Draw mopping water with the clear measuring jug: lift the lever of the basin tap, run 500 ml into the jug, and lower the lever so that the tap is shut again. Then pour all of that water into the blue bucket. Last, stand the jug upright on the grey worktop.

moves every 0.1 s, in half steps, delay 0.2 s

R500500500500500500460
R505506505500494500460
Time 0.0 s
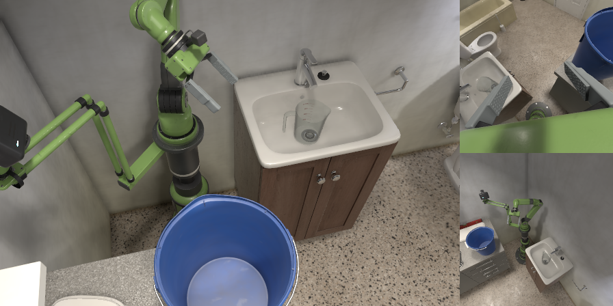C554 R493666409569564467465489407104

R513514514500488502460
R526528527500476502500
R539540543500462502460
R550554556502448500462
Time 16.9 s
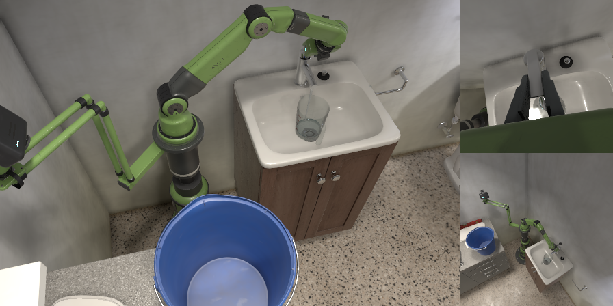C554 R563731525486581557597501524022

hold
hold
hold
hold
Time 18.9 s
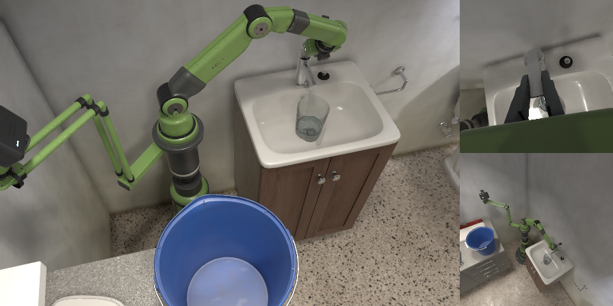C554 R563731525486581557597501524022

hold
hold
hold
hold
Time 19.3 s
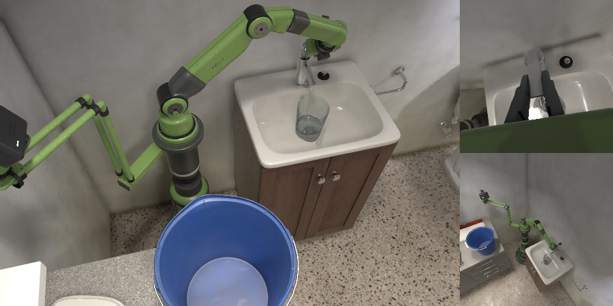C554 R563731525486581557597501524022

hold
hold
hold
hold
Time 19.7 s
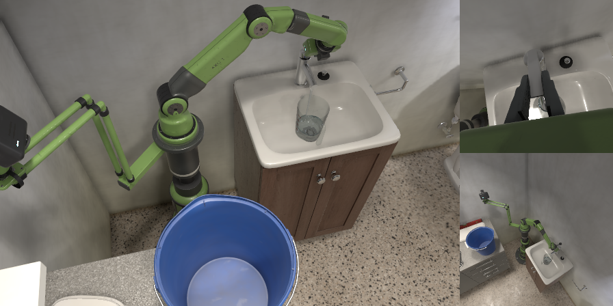C554 R563731525486581557597501524022

hold
hold
hold
hold
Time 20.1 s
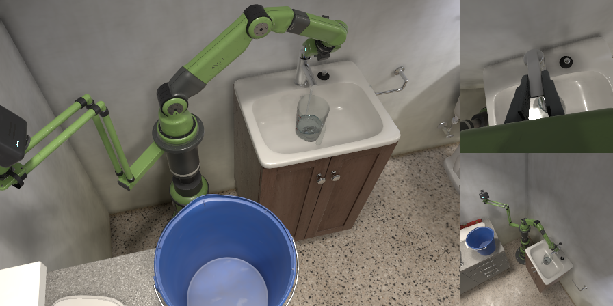C554 R563731525486581557597501524022

hold
hold
hold
hold
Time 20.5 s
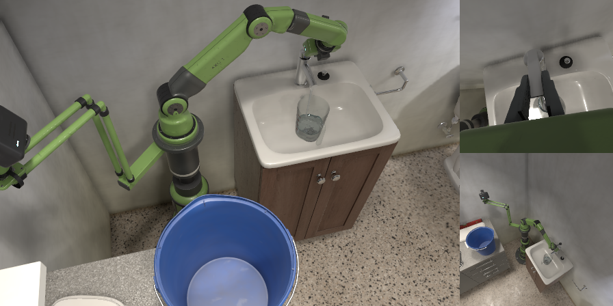C554 R563731525486581557597501524022

hold
hold
hold
hold
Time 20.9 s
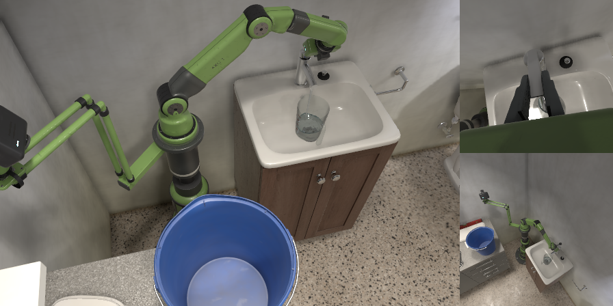C554 R563731525486581557597501524022

hold
hold
hold
hold
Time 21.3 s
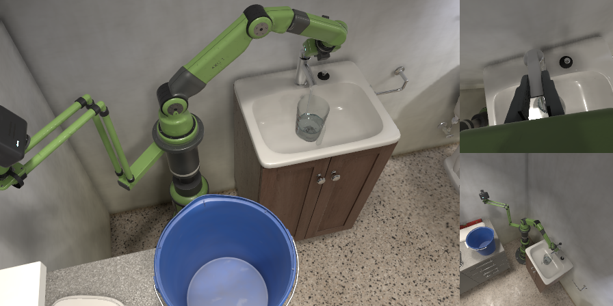C554 R563731525486581557597501524022

hold
hold
hold
hold
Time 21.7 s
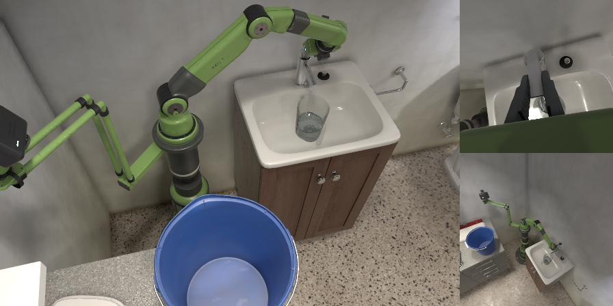C554 R563731525486581557597501524022

hold
hold
hold
hold
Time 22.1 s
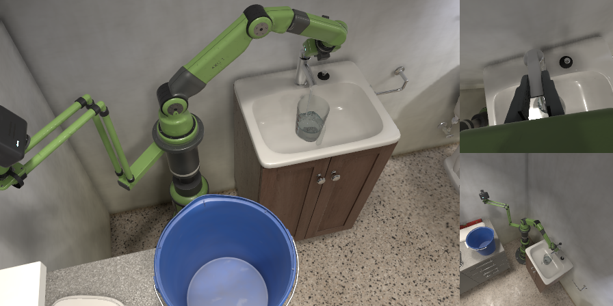C554 R563731525486581557597501524022

hold
hold
hold
hold
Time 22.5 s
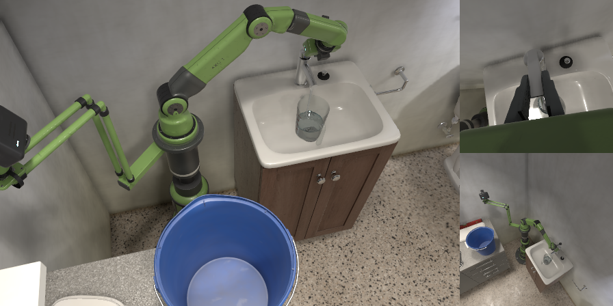C554 R563731525486581557597501524022

hold
hold
hold
R499504498514500501500
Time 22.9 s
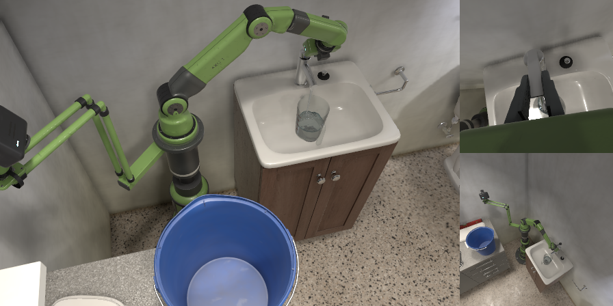C554 R563731525486581557597501524022

R499510496530500505500
R500514494539500510500
R499514496539500510500
R499512496535500509500
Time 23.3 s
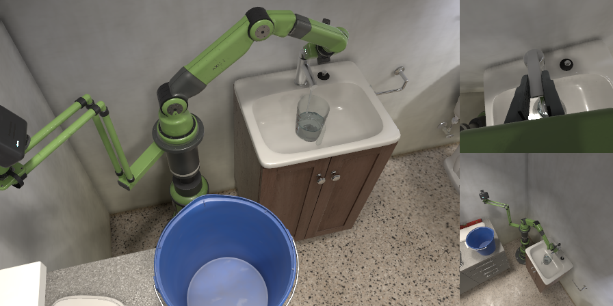C554 R564733524483571568597500524022

R499510498527502507500
R499506498516502504500
hold
R500504498504502501500
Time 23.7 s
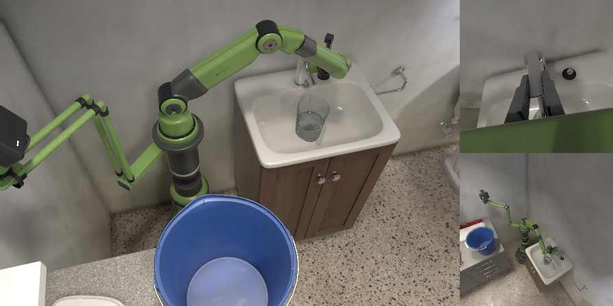C554 R564735524480553582597500524022

hold
hold
R500504498502502500514
hold
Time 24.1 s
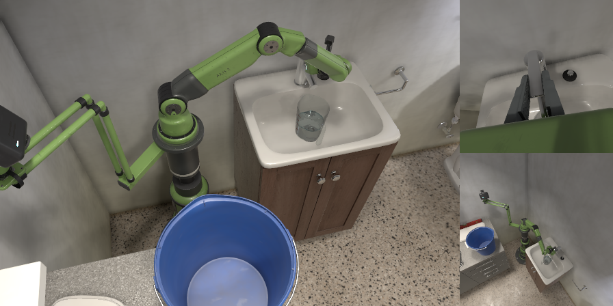C554 R564735524480553583597500524022

hold
hold
R500500500502500500500
hold
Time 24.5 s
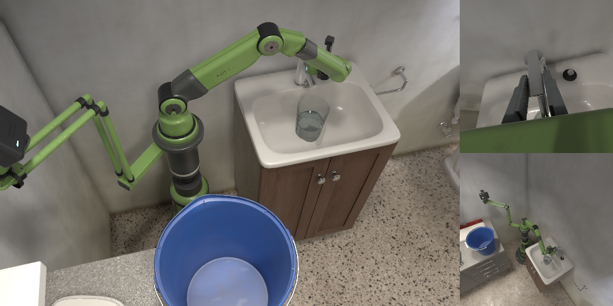C554 R564735524480552583597500524036

hold
hold
R500498498
R501494488
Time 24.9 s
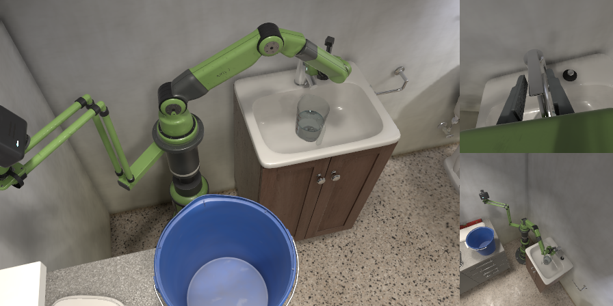C554 R564735524480552583597500524036

R504486474500502500500
R511476457
R515468442502502500500
R514476427508514500500
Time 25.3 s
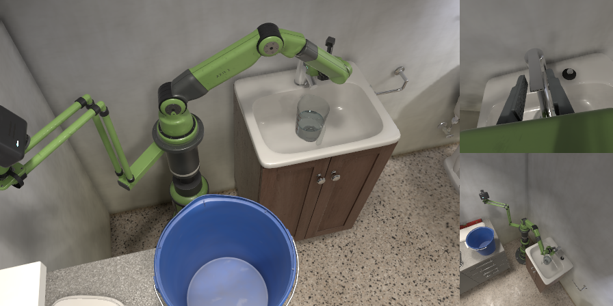C554 R564733520480552583597500523036

R512494420516530500500
R507514430520540503500
R504528443521546507500
R502536453518548511500
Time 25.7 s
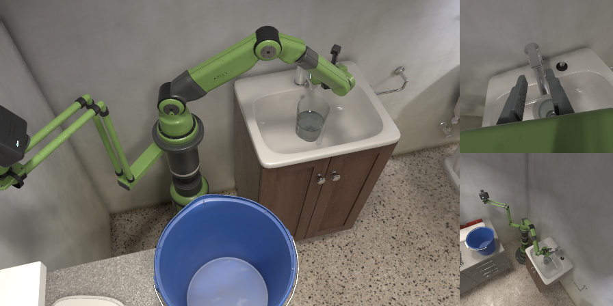C554 R567730503496543590600499504036

R501540457513550514500
R500542459509550513500
R501544457505552514500
R501544455500550515500
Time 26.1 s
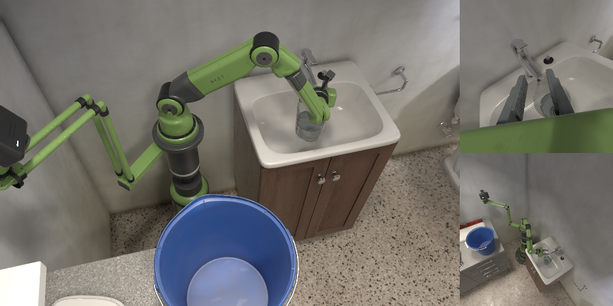C554 R568737494523534591596508473036

R499544454497548514500
R499546454493546513500
R498548452490546514500
R498550452488544514500
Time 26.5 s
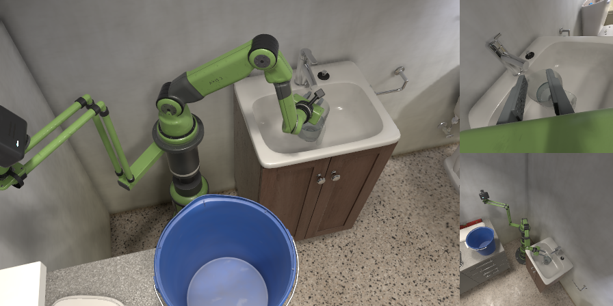C554 R567748483554539575576517437036

R495550453484544513500
R495550455482540514500
R496552458480538514500
R498554467480534514500
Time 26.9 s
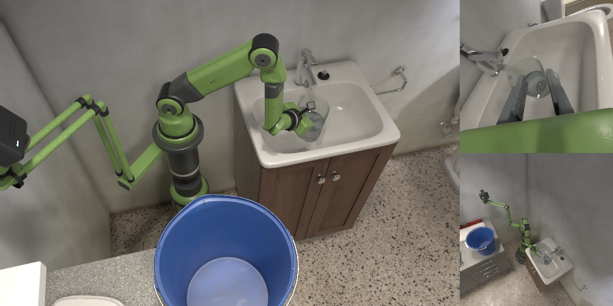C554 R566758475568550554554516417036

R500558475479530511500
R512556495481522510500
R520552511486514507500
R524536520
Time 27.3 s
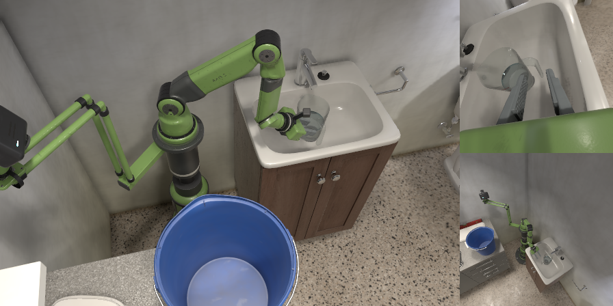C554 R566769468573562529532507406036

R519522521500502500500
R511508515
R503502505
hold
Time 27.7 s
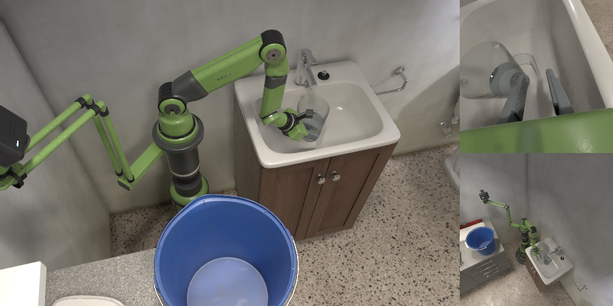C554 R571776473573564524528504404036

hold
R508506502
R517514506
R526524511500502500500
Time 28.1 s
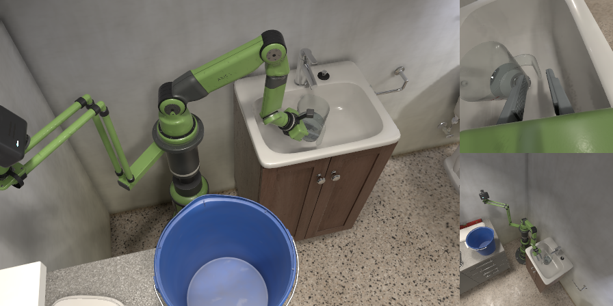C554 R571777473573564524528504404036

R532530512
R532530510
R531526508
R523520506
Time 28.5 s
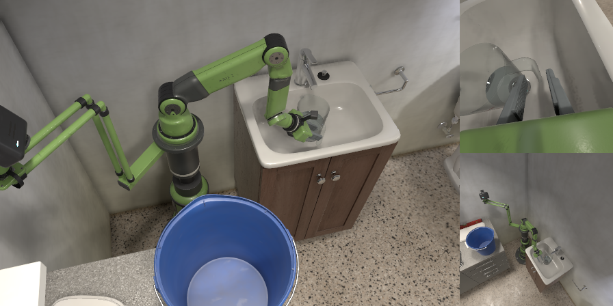C554 R578783475573564523527504404036

R515514506
R507508504
hold
hold
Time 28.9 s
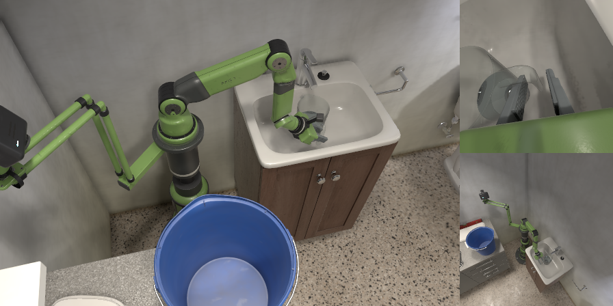C554 R581786476573564523527504404036

hold
R500498500500500500464
hold
hold
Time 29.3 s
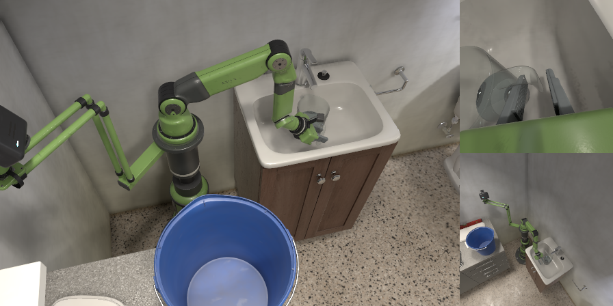C554 R581786476573564523527504404034

hold
hold
hold
hold
